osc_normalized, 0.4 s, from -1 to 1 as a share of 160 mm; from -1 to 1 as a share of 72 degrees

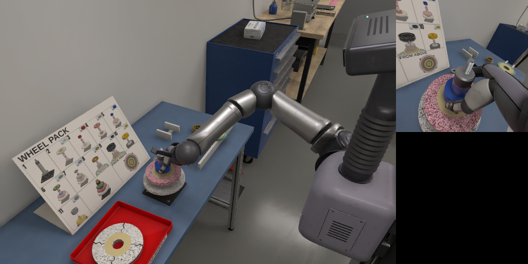R 602 -38 124, 48 21 -85, 39 -92 0, 48, tips 12 9 104, 20 69 105, 5 70 105, -8 36 47. Base. Camera 141 559 806, 38 -71 -59, -88 -47 0

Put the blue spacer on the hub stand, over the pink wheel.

[0.000, 0.002, -0.029, 0.000, 0.000, 0.000, 0.25, -0.001, -0.054, 0.012, 0.004, 0.020, 0.004, 0.000, 0.033, 0.007, 0.000, 0.000, 0.000, 0.000, 0.000, 0.000]
